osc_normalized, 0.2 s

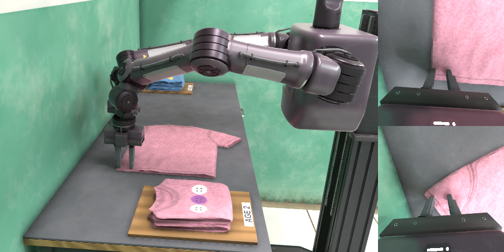R 675 -165 794, 0 0 -100, -100 2 0, 32. L 612 98 794, 0 0 -100, -100 2 0, 27. Base. Camera 374 1083 1317, 5 -93 -37, -100 -6 3

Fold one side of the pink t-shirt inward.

[-0.002, 0.000, -0.006, -0.004, 0.009, -0.002, 0.53, -0.004, 0.005, 0.000, 0.004, -0.008, -0.012, 0.58, 0.000, 0.000, 0.000]
